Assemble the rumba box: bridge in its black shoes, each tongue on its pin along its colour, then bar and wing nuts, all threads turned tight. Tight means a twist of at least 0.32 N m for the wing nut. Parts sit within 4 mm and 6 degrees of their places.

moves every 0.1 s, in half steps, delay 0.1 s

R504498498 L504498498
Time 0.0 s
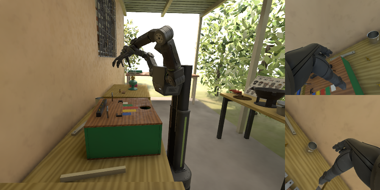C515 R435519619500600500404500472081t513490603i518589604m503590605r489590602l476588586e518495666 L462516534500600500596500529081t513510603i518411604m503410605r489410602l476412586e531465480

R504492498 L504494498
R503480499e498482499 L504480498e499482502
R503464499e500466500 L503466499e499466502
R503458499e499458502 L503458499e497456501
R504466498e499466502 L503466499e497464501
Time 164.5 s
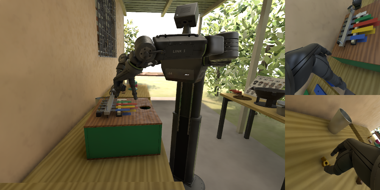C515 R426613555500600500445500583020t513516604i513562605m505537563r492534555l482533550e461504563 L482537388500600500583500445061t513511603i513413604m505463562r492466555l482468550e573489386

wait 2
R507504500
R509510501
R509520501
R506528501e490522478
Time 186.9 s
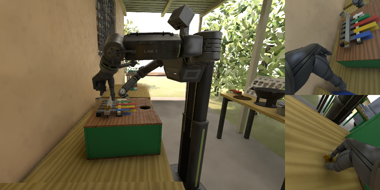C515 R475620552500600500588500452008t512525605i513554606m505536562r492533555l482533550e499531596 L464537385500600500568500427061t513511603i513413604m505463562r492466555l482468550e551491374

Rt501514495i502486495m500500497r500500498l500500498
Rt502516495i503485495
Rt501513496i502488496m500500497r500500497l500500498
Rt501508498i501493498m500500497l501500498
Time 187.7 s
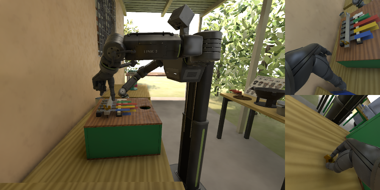C515 R474619552500600500588500452007t512525604i513552605m506537556r492533551l482533546e499531596 L464537385500600500568500427061t513511603i513413604m505463562r492466555l482468550e551491374

R502458501
R502458501
R502464501
Rr500501499l500501499
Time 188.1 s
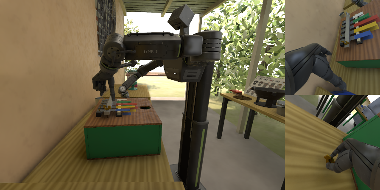C515 R475613552500600500588500452007t512525604i513552605m506538555r491534550l482533545e500528599 L464537385500600500568500427061t513511603i513413604m505463562r492466555l482468550e551491374

hold
hold
hold
R501492498500504500500 L500502507500496500500t500497501i500503501
R499484497500510500500 L495508516500490500500t500492501i500509501
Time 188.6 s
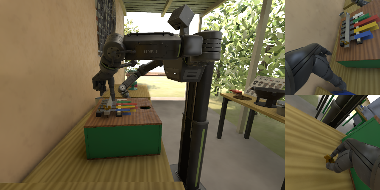C515 R474611552500600500588500452007t512525604i513552605m506538555r492535549l482534544e500527600 L464537385500600500568500427061t513511603i513413604m505463562r492466555l482468550e551491374

R499472495500522500500 L487514530500480500500t500489501i500512501
R498460492500532500500 L478520541500472500500t500488501i500510500
R498448492500540500500 L474524547500462500500t500488500
R495442488500546500500 L472524551501456503500t500488500i500506499
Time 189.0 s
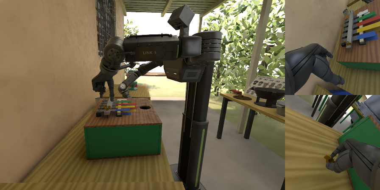C515 R474607551500600500583500444007t512525604i513552605m506538555r492535549l482534544e501525602 L462539389501600500574500433043t513500605i513426606m505463562r492466555l482468550e551491374

R495438488500548500500 L473522549501450503500t500489500i500509500
R495436488500550500500 L475518546501450503500t500496500i500504500e486476508
R495434488500550500500t502507499 L477516542502450501500t500501500e479474511
R495434488498552499500 L478512541500450500500t500498500i500502500
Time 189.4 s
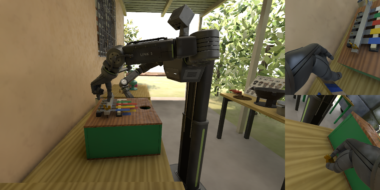C515 R473596549500600501562501422007t512525604i513552605m506538555r492535549l482534544e506517608 L456543397500600500591500458027t513488605i513433606m505463562r492466555l482468550e549488375

R495434488498552499500i501493498 L480510537500448500500t500493499i501510498m500500499r500500499l500499499
R495436488498552499500t500507498i501494498 L481506535499448502500t500499500i500502500m500501500r500501500l500499500
R495436488500550500500 L483506532501448503500t500496499i500504499m500501500
R494436487499550502500 L483506532502448501500t500501500i500497500m500500501l500500501
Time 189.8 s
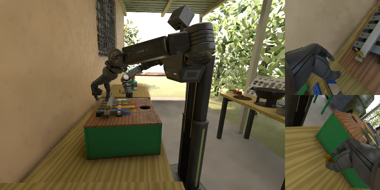C515 R472586547500600501537500407007t513525605i513553605m506538555r492535549l482534544e510511613 L453545403500600500599500485022t513485604i513438605m505464562r492466555l482467550e545484377

R495434485499550502500i501493498 L483506532502448501500i500498500
R496436486497550501500 L483506532500448500500
R496436486498550499500 L483506532499450502500
R496436486498550499500 L483508532499450502500
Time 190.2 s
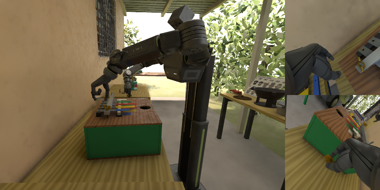C515 R471577545500600501513501401007t513525604i513553605m506538555r492535549l482534544e514506616 L450546408500600500599500510023t513485604i513436605m505464563r492467555l482467550e540483380

R495434485500550500500 L483510529499452502500e449494535
R495436485500552500500 L485514526502456501500e452496534
R492438482500552500500t501509498i501491498r500501499 L492520518502466501500
R491444476497552501500t501510497i502490497m500500499l500501499 L497526512
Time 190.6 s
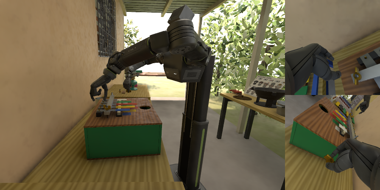C515 R469565543500600501481501402007t513525604i513553605m506538555r492535549l482534544e519499619 L446548413500600500592500539023t513485604i513436605m505464563r492467555l482467550e531482386

R485450466497550501500t501512497i502488497r500501498 L500522504500490500500
R481456458499550502500t501513496i502487495m500500499
R477462449500550500500t501514496i502486495m500500499l500500499
R473468444500552500500t501509498i501490497
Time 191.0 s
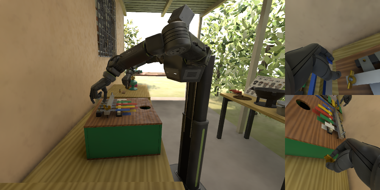C515 R467558538500600500457500410006t513526604i513552605m506538554r492536547l482535543e518499618 L446551414500600500589500545023t513485604i513436605m505464563r492467555l482467550e529483387

R469474438500552500500t501506498i501494498e437540465
R466476431499552502500t501507498m500500501r500500501l501500501
R465480426499552502500t501509498i501492498
R462484422499552502500t501510497i501490497
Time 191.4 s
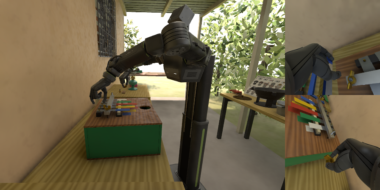C515 R461554527500600501431501428007t513525604i513552605m506538553r492536548l482535543e506507611 L446552414500600500589500545023t513485604i513436605m505464563r492467555l482467550e529483387

R462486422499552502500t501512497i502489497m500500499r500500499l500500499
R461486421499552502500t501513496i502487495e412544409
R462486419499552502500t501514496i502486495e411518403
R462488419499552502500e410482400
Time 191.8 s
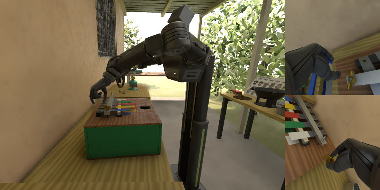C515 R455552517500600500415501448006t513526604i513552605m506538553r492536547l482535543e496513602 L446552414500600500589500545023t513485604i513436605m505464563r492467555l482467550e529483387

R463488418500550500500e409434398
R462488422500550500500e416402390
R463490429501546503500e430392394
R467498441501542503500e448406399 Le496502502
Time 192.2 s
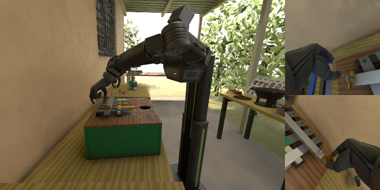C515 R448550501501600500403501477006t512526604i513552605m506538553r492536547l482535543e478502581 L446552414500600500589500545023t513485604i513436605m505464563r492467555l482467550e529483387

R478510459501530503500e468438425
R488520477e482466452
R495520492500508500500e491484472
R498516499500504500500t501509497i501491497e495488481
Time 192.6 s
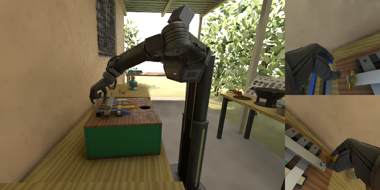C515 R444552495500600500400500492006t512526604i513552605m506538553r492536547l482535543e474494572 L446552414500600500589500545023t513485604i513436605m505464563r492467555l482467550e529483387

R502510501t501506498i501494498e497488489
R502506501m500500501r500500501l500500501e499488495
Re499490497
Rm500500502
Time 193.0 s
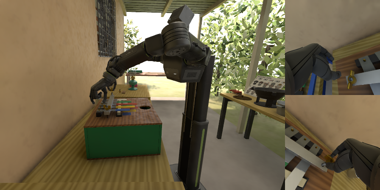C515 R444554494500600500400500494007t513526604i513552605m506537553r492536547l482535543e474492570 L446552414500600500589500545023t513485604i513436605m505464563r492467555l482467550e530483387

hold
hold
R504500500 L503502502
R504502500e499490495 L503508499
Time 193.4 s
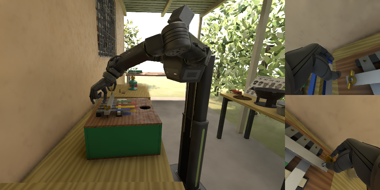C515 R444554494500600500400500494007t513526604i513552605m506537555r492536548l481535544e474491570 L446552414500600500589500545023t513485604i513436605m505464563r492467555l482467550e530483387

R504506500e499486495 L503514499
R503510502e498486487 L503518499
R502518501e498492492 L504518500
R502522501e497494489 L504518500
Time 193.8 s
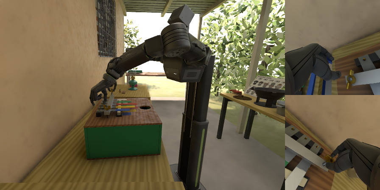C515 R444556494500600500400500494007t513526604i513552605m506537555r492536548l481535544e474490569 L446554414500600500589500545023t513485604i513436605m505464563r492467555l482467550e529484387

R502522501e497494489 L503518499
R502518501e497492489 L503518499
R503516502e498496492 L503518499
R502512501 L504514500
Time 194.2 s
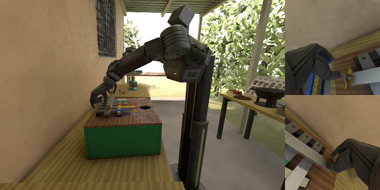C515 R444559494500600500400500494007t513525604i513552605m506537555r492536548l481535544e473489567 L446557414500600500589500545023t513485604i513436605m505464563r492467555l482467550e529486387

R502510501 L503510502
R502508501
hold
R502504501
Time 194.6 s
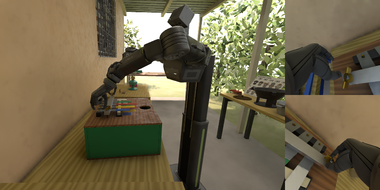C515 R444561494500600500400500494007t513525604i513552605m506537555r492536548l481535544e473489567 L446559414500600500589500545023t513485604i513436605m505464563r492467555l482467550e528487387

R502502501
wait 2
Rt500504499i500497499
Rt500499500i500499500
Ri500501500
Rt500498500i500502500
Rt500498500i500503500
Rt500497500i500503500
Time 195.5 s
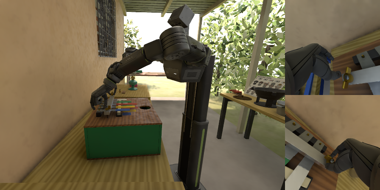C515 R444562494500600500400500494010t513523604i513553605m506538555r492536548l481535544e473489566 L446559414500600500589500545023t513485604i513436605m505464563r492467555l482467550e528487387

Rt500492500i500509500m500499502r500500501l500500501
Ri500509500m500499504r500500503l501498503
Rm500499506r500499504l500499503
Rr500499502l501498503
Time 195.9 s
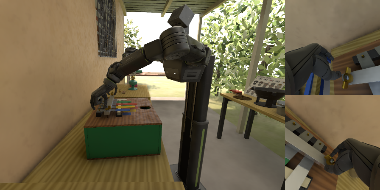C515 R444562494500600500400500494021t513516604i513562605m506536558r492536550l482534545e473489566 L446559414500600500589500545023t513485604i513436605m505464563r492467555l482467550e528487387

Rm499500503r500498503l501499503
Rr500498503
R499494497m500500501 L500498504
R492486490r500500502l500500501 L491500511
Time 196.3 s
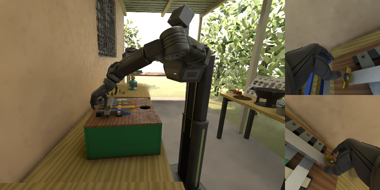C515 R444562494500600500400500494023t513515604i513564605m505536562r492533554l483533549e473489566 L446559414500600500589500545023t513485604i513436605m505464563r492467555l482467550e528487387

R484482484l500500501 L487500518
R481486482 L485500521
R480492483 L488500523
R479496488 L492500525
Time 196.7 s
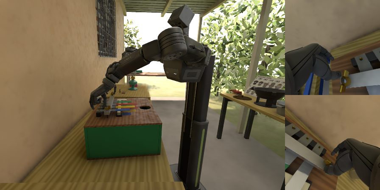C515 R441559492500600500400500494023t513515604i513564605m505536562r492533555l482533550e472488564 L444559416500600500589500545023t513485604i513436605m505464563r492467555l482467550e526487390

R479498492 L498498527
R477498496499500502500 L505498526
R476498502 L511498528
R473498507t502505500 L517500526t503503501
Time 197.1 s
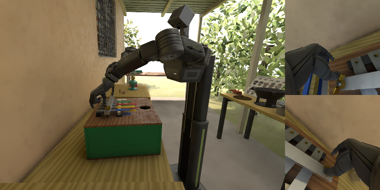C515 R438559490500600500400500494028t511510605i513564605m505536562r492533555l482533550e472489563 L444559420500600500589500545021t510483604i513436605m505464563r492467555l482467550e524487391

R476500514t502507500 L522500522t504504501
R479500520t501508500e502496508 L525500517t504505501e504494498
R486498524t499509499 L529500510t504506500e509492493
R492498530t498508499 L531500502t502507500
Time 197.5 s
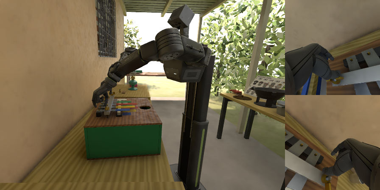C515 R434559491500600500400500494026t515511605i513564605m505536562r492533555l482533550e472489563 L446559422500600500589500545020t513482604i513436605m505464563r492467555l482467550e525487391

R500498532 L529500494
R507498532t497504499 L526498487t499507500
R513498529t496502500 L521498484t497506500
R521500524t495500500 L518498481
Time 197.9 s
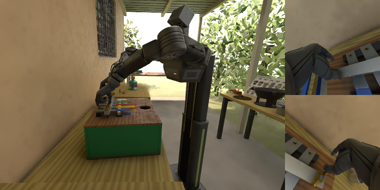C515 R433559496500600500400500494019t516518604i513564605m505536562r492533555l482533550e473488567 L450559422500600500589500545023t517485604i513436605m505464563r492467555l482467550e527486389

R525500517t494498500 L513498478t495504500
R529500510t494496500 L510498476
R530500504t495495500 L505498473t494502500
R531500499t496493501 L497498473t493500500
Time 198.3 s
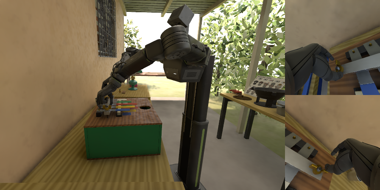C515 R436559499500600500400500494017t513521604i513564605m505536562r492533555l482533550e474488570 L452559419500600500589500545027t516489604i513436605m505464563r492467555l482467550e530486386

R529500494t498492501 L489500475t493498500
R528498489t499491501 L483500478t494496500
R525498482t501491500 L477500484t495494500
R519500476t502492500 L476498490t496493500
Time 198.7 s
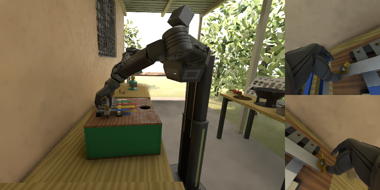C515 R441559498500600500400500494021t509516604i513564605m505536562r492533555l482533550e474488570 L450559415500600500589500545030t511492605i513436605m505464563r492467555l482467550e530487386

R510500471t503494500 L474498496t498492500
R504500470t504495501e492496467 L476498505t500491500e477498519
R496498472t505497501 L478498513t502491499
R489498475t506499501 L483498518t503491499
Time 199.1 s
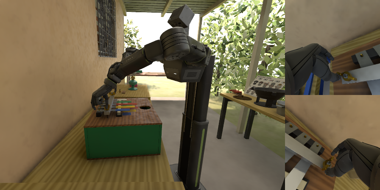C515 R442559494500600500400500494027t508510604i513564605m505536562r492533555l482533550e473488565 L446559414500600500589500545027t508489605i513436605m505464563r492467555l482467550e527487388

R483498481t507501500 L485498521t504492499
R480500486t507503500 L489500526t505494500
R476500493t506504500 L494500529t506495500
R475500499t505506500 L501500531t507497500
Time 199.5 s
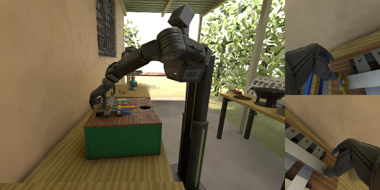C515 R440559491500600500400500494029t512508605i513564605m505536562r492533555l482533550e472488563 L444559417500600500589500545021t508483604i513436605m505464563r492467555l482467550e525487390

R475498504t504507500 L509500528t507499500
R476498509t503509500 L514500527t506502500
R477498515t501509500 L521500524t505504501
R481500521t499510499 L524500519t504506501
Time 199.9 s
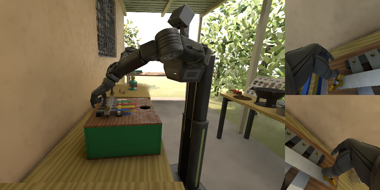C515 R436559490500600500400500494028t516509605i513564605m505536562r492533555l482533550e472489563 L444559421500600500589500545016t513478603i513436605m505464563r492467555l482467550e524487391

R486500527t498509499 L528500512t503507501
R494500529t497508499 L530500504t502508501
R503498530t496505499 L530500497t500509501e513494489
R508498530t495503499 L527498490t499509501
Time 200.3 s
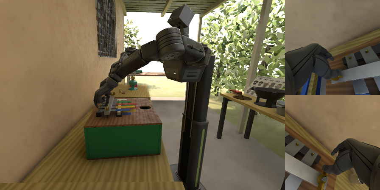C515 R433560494500600500400500494020t517517604i513564605m505536562r492533555l482533550e473489566 L448559423500600500589500545019t517481604i513436605m505464563r492467555l482467550e526487389

R517498526t494501499 L523498485t497509500
R522498522t494499500e505494515 L518498481t496507500
R526500515t494497500 L516498477t495506500
R529500510t495495501 L513498475t494504500
